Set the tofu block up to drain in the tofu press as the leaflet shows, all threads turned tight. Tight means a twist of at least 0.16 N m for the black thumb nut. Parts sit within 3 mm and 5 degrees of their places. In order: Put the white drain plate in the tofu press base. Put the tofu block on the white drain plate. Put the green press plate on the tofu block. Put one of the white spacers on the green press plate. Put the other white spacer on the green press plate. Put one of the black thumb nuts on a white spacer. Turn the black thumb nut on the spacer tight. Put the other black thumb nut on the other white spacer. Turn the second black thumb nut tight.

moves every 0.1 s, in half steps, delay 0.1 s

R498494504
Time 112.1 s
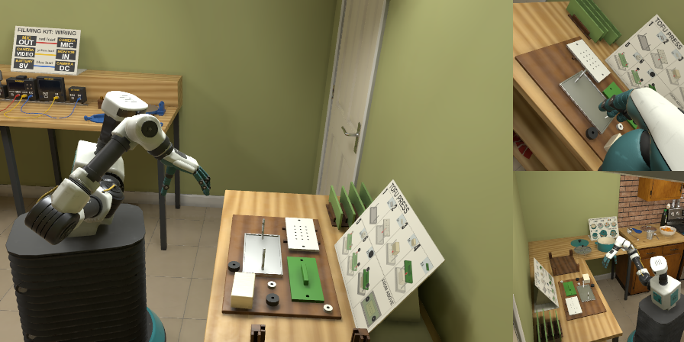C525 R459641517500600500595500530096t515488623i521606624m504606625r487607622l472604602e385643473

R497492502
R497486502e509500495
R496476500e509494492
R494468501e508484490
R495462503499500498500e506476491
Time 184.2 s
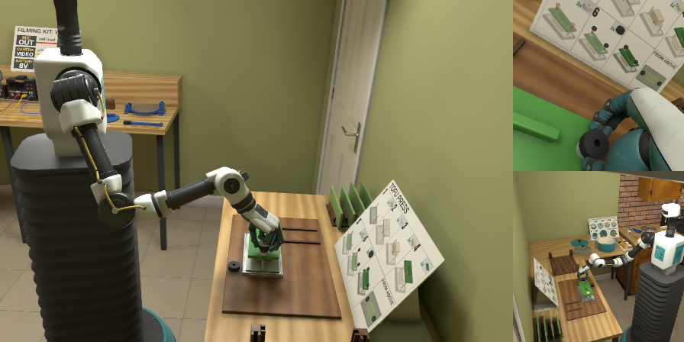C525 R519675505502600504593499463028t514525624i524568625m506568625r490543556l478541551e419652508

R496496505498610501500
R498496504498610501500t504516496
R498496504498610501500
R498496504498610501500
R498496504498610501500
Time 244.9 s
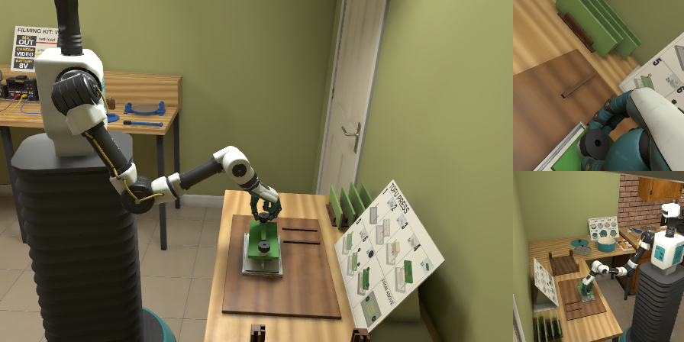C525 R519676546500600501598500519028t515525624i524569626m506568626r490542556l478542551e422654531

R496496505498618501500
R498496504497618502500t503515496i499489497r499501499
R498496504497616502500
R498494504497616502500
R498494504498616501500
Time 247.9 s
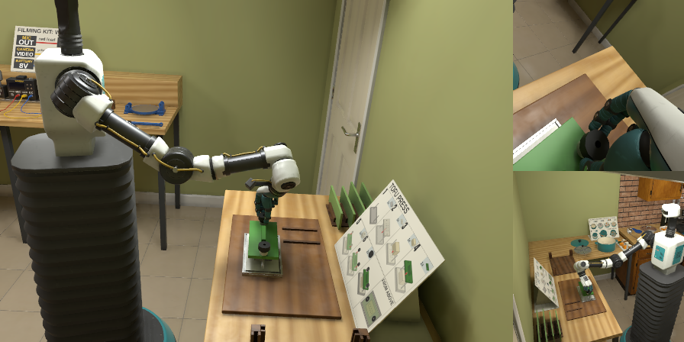C525 R519676546500600500461500592031t516523625i523569626m506569626r490540566l478539560e452626529

R497494502498478501500t499505499i500497499m500497498
Rt500514497i500496498m500496497r500500497l501500498
Rt501521495i499493498m500494497
Ri499492498m500492497r500500497l501500497
R495494503500504500500i499490498m499491497r500500497l501500497
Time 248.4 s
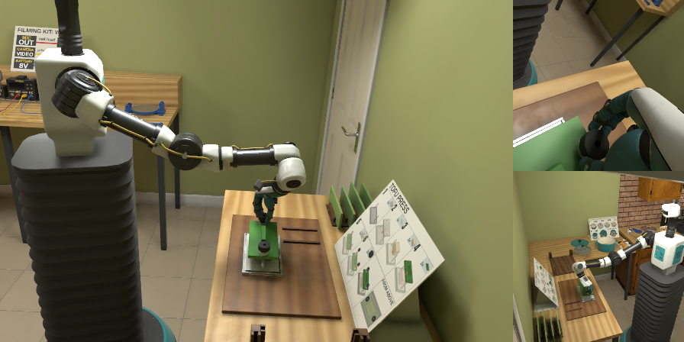C525 R519676546500600500448500585029t517524624i524568626m506568626r490540564l479539558e458617533

R495496503500522500500r500500497
R497496502499540498500r500500497l500500498
R496494500499552498500i498491497m500491497r500500497l500500498
R496496500502556499500
R497496502502568499500r500501497l500501498
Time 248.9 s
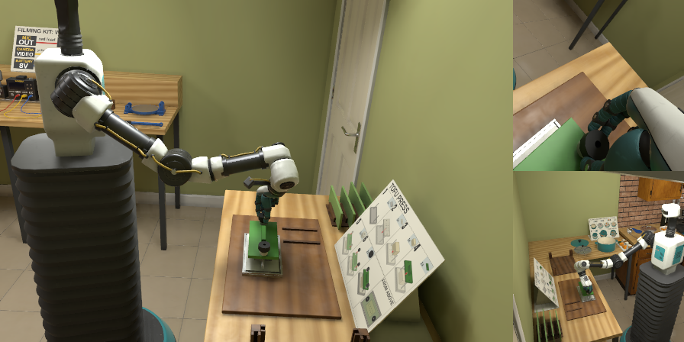C525 R519676546500600499475501597028t515524624i524567626m506568626r490540560l479539554e451628528

R497496502500584500500
R497496502500600500500
R497496502500608500500r500501499l500501499
R497496502500616500500
R497496502500616500500
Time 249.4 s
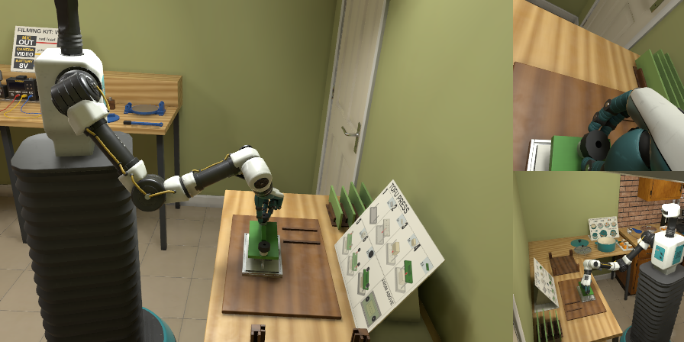C525 R519676546499600500554500584028t514524624i524567625m506568626r490541557l478541552e433645520

R497496502499618498500t504518496r500501499l500501499
R497496502497616499500
R496494500497616499500
R497496502498616501500
R497496502498616501500
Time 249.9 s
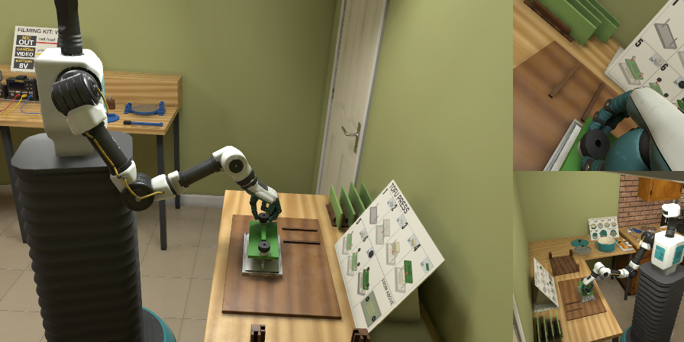C525 R519676546500600501600500496028t515525625i524568625m506569626r490542556l478542551e420654537

R495496503497616502500
R495494503497616502500
R495494503497618502500
R495494503497618502500
R496494505497614502500
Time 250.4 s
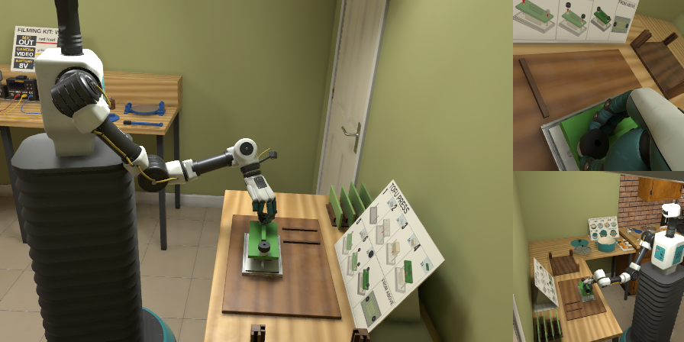C525 R519676546501600501547501412028t517525625i524568625m506568626r490542556l478542551e427647554

R495494503498594501500t501510498i499493499m500494498
R495494503498554501500t500502500i500499500m500499500
R495494503499502503500t500498500i500502500m500502500
R497496502501446502500t500497500i500504500m500504500
R497496502502406499500t500493499i500507499m500508499r500499501l500499501
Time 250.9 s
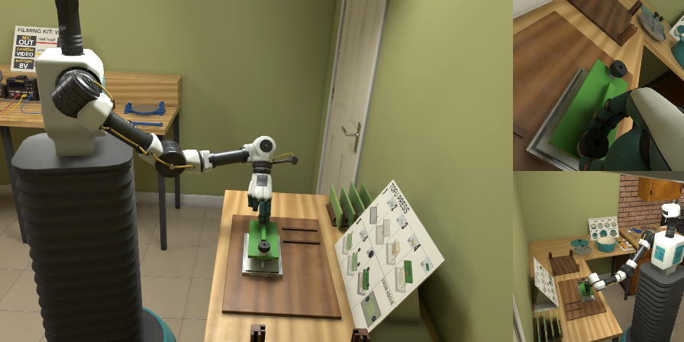C525 R519676546500600500504500400032t517523625i524570626m506570626r490542556l478542551e440635558

R496496500500390500500t499494499i500506499r500497503l500500503
R497496499500386500500t499497500i500503500m500503500r500499506l500499504
R500498500499384498500r500499505l501498506
R498498501499384498500m500499500
R498498501499384498500r500500502l500500502
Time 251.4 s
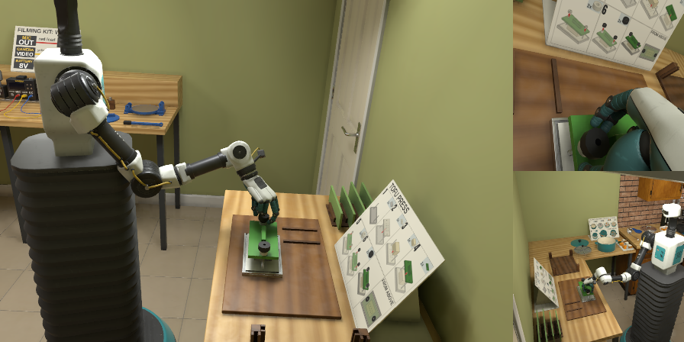C525 R519676546499600500586501448044t516517625i524576626m506577626r490540562l478540557e423650551

R498496501500384500500t499500500r500500502l500500502
R498496501502384499500r500500502
R498496501503382501500r500500502l501499502
R497498502503382501500r500500502
R498496501503384501500
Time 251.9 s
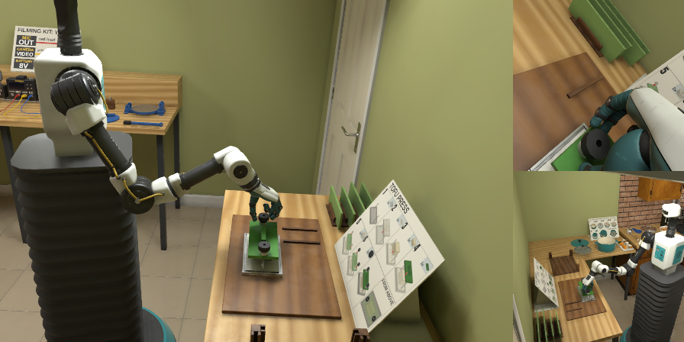C525 R519676546500600499588500548043t515518625i524576626m506576626r490540565l479539560e423653530

R498494501501384502500
R498494501501386502500
R498494501503390501500
R498494501503398501500t500505500i500494500m500495500
R498494501501416502500t500506500
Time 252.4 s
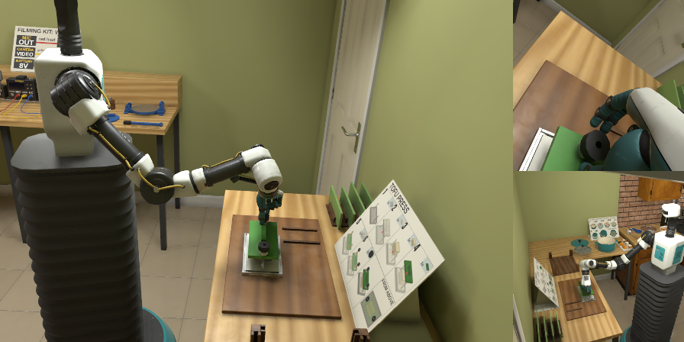C525 R519676546501600500498500600041t515518625i524575626m506575626r490540566l479539560e444636523

R497494502501434502500i500494500m500495500
R496494500501444502500t500505500i500494500m500494500
R496494500500446500500t500500499i500494500m500495500
R497494502500460500500t500499500i499494500m500497500
R497494502498480501500t499507499i499497499m500498499l500500499
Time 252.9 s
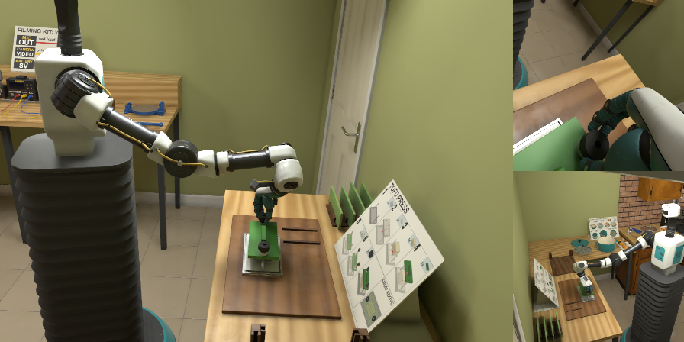C525 R519676546500600501452499588031t516522625i524567626m506568626r490540566l479539560e455622531

R496496500t500515497i499495498m500496498r500500498l500500498
R496496500499500498500t500521495i499492497m500493497r500500497l500500497
Rl501500497
Ri499490497m499492497r500500497
R497494502500504500500r500500497l501501498
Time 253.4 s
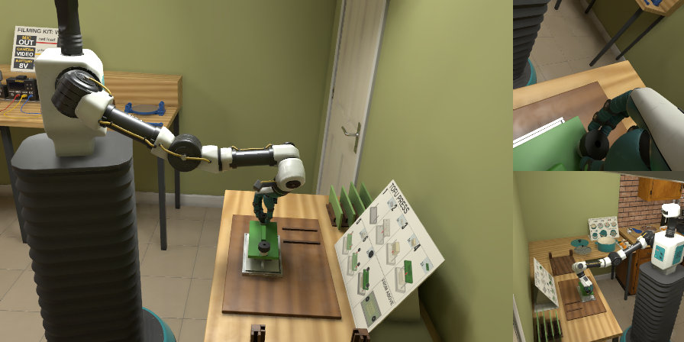C525 R519676546500600500448500586028t516524624i524567625m507568625r491540563l479539557e457618533

R497496502500522500500l500500498
R497496502500542500500i498491498r500500497l500500498
R496496500500552500500
R497496502500556500500r500501497l500501498
R497496502500570500500
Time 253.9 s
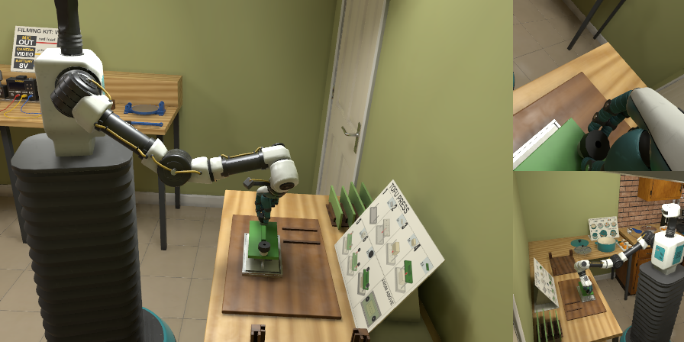C525 R519676546500600500475500597028t514524624i524566626m506568625r491540559l479540554e451628528

R497496502499586498500
R497496502499600498500r499501499l500501499
R497496502500610500500
R497496502500616500500
R497496502500616500500t504518495r500501499l500501499
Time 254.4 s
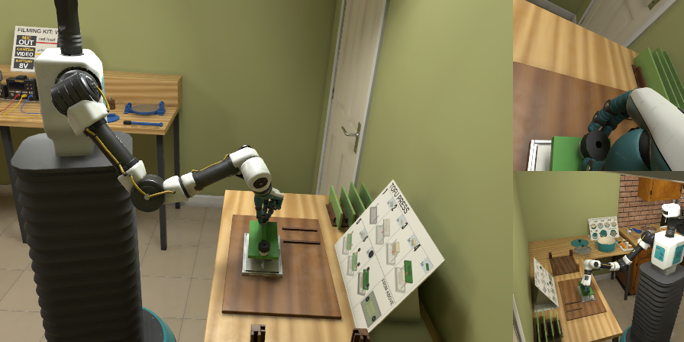C525 R519676546499600500564500577028t513524624i524567626m506568625r490541557l478541552e429649521

R497496502499616498500
R497496502499616498500
R497496502498616501500
R497496502498618501500
R497496502497616502500
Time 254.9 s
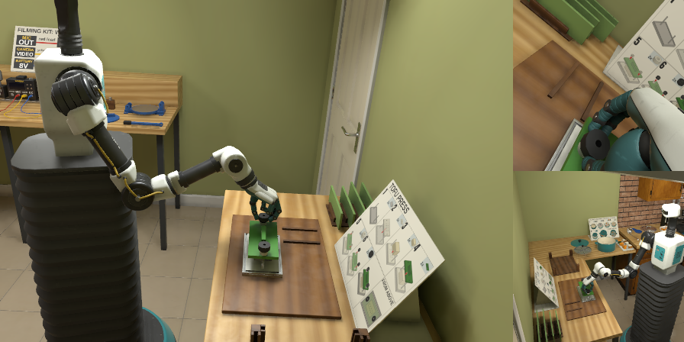C525 R519676546500600502600500494028t514525624i524567626m506569625r490542556l478542551e420655537

R497496502497616502500
R495496503497616502500
R495494503497618502500
R495494503498616504500t502517496i498489497m500490497r500501500
R495494503499614503500
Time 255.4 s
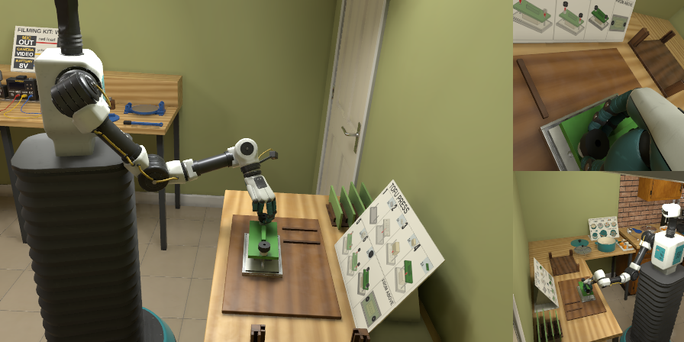C525 R519676546501600501546500411028t515525624i524568626m506569625r490542556l478542551e427647555

R495494503498592501500t501509498i499494498m500495498
R494494501498550501500t500501500i500499500m500499500r500499500
R495496503499496503500t500498500i500502500m500502500
R495496503501442502500t500497500i500504500m500504500
R495496503501406502500t500494500i500509500m500507500r500499502l500499501
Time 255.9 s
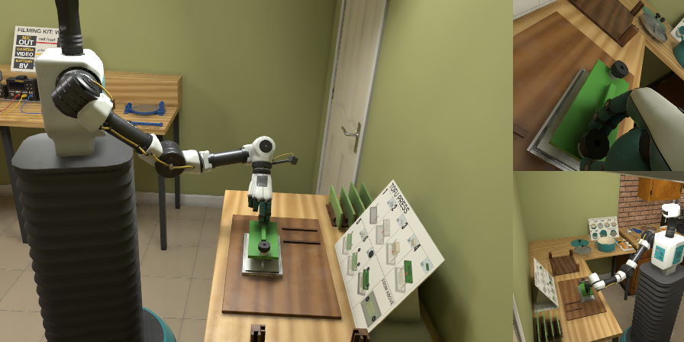C525 R519676546500600500505500400032t516523625i524570626m506570626r490542556l478542551e439635558

R496496500500390500500m500507500r500500504l500498503
R497496499499388498500t500497500i500505499m500503500r500499503l501498506
R499498498499386498500i500500499r500499506l500499504
R500498500500386500500l500500502
R498496501500386500500i500498500r500500504l500500502
